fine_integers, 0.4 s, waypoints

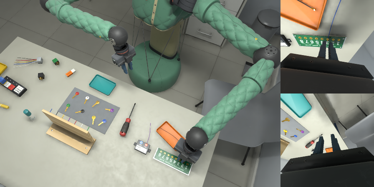R 644 220 175, 4 26 -97, -98 18 1, 24. L 827 682 43, 26 0 -97, 0 100 0, 10. Camera 1122 645 1108, -38 -28 -88, -60 80 1
64407,21969,17496,-18812,22512,2532,2444,82674,68230,4273,39,28813,18,961

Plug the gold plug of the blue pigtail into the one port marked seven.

64394,22005,17472,-18810,22512,2532,2444,82734,68182,2334,-570,28819,58,980
